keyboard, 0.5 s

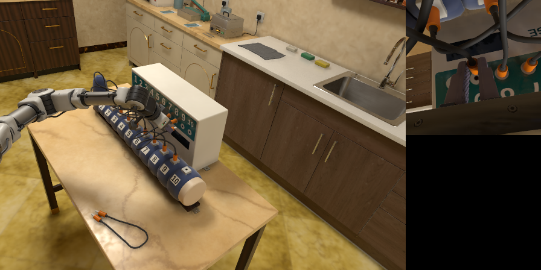R -48 676 928, 45 79 41, -66 -1 75, 13. Base. Camera 1687, 8 59 80, 99 -13 0

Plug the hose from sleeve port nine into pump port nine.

> d21 r1 w14 x13
